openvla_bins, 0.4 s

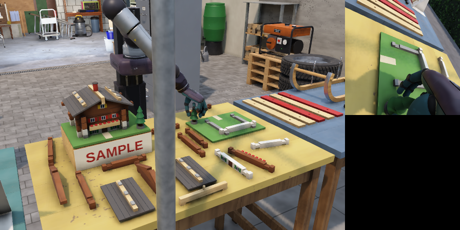R 104 -4 1463, -1 92 39, 100 2 -2, 37, tips 16 20 125, 24 72 125, 7 72 125, -9 41 60, -22 40 54. Base. Camera 616, 0 -92 -38

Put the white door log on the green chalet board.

128 120 125 128 128 128 115 128 126 128 128 131 128 128 131 128 128 127 130 128 128 130 128 128 128
